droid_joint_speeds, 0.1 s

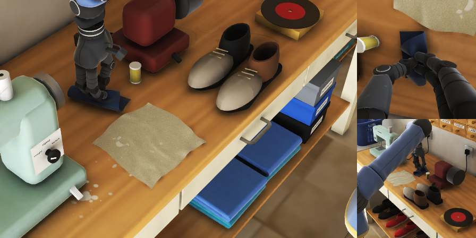R joints 114 -9 -119 73 -69 31 71, 813 222 46, 1 -5 -100, -17 98 -5, 0, tips 0 -10 177, 15 5 179, -15 5 179. Torso joints 592. Camera -1 990 1028, 42 -58 -70, -78 -62 3

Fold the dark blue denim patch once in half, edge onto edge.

[0.06, -0.21, -0.17, -0.12, -0.14, 0.05, -0.21, 1.00, 0.000, 0.000, 0.000, 0.000, 0.000, 0.000, 0.000, 0.000, 0.000, 0.000]
